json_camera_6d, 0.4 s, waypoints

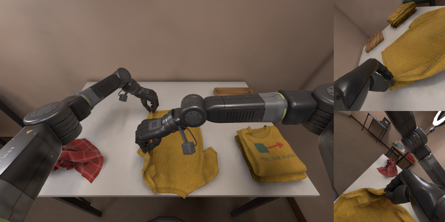R -72 129 488, -21 68 70, -98 -12 -18, 0, tips 14 38 125, 21 49 125, 4 47 125, -12 47 122, -28 49 109. L -78 -5 732, 7 69 72, -99 10 0, 0, tips 15 -39 125, 21 -54 126, 6 -52 127, -13 -47 122, -28 -49 109. Base. Head 0 42. Camera 1349, 0 -69 -72
{"right": {"position": [-0.072, 0.129, 0.488], "rotation": [0.038, 0.720, -0.693, -0.976, -0.122, -0.179], "gripper": 0.000, "thumb": [0.014, 0.038, 0.125], "index": [0.021, 0.049, 0.125], "middle": [0.004, 0.047, 0.125], "ring": [-0.012, 0.047, 0.122], "little": [-0.028, 0.049, 0.109]}, "left": {"position": [-0.078, -0.005, 0.732], "rotation": [0.073, 0.718, -0.692, -0.995, 0.103, 0.003], "gripper": 0.000, "thumb": [0.015, -0.039, 0.125], "index": [0.021, -0.054, 0.126], "middle": [0.006, -0.052, 0.127], "ring": [-0.013, -0.047, 0.122], "little": [-0.028, -0.049, 0.109]}, "base": [0.000, 0.000, 0.000], "head": [0.000, 0.732]}

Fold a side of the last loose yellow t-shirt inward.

{"right": {"position": [-0.068, 0.130, 0.489], "rotation": [0.041, 0.719, -0.694, -0.973, -0.129, -0.192], "gripper": 0.000, "thumb": [0.021, 0.080, 0.100], "index": [0.018, 0.025, 0.113], "middle": [0.005, 0.035, 0.119], "ring": [-0.012, 0.047, 0.122], "little": [-0.028, 0.049, 0.109]}, "left": {"position": [-0.079, -0.005, 0.732], "rotation": [0.073, 0.718, -0.692, -0.995, 0.103, 0.003], "gripper": 0.000, "thumb": [0.021, -0.083, 0.100], "index": [0.019, -0.030, 0.114], "middle": [0.005, -0.037, 0.119], "ring": [-0.013, -0.047, 0.122], "little": [-0.028, -0.049, 0.109]}, "base": [0.000, 0.000, 0.000], "head": [-0.003, 0.731]}
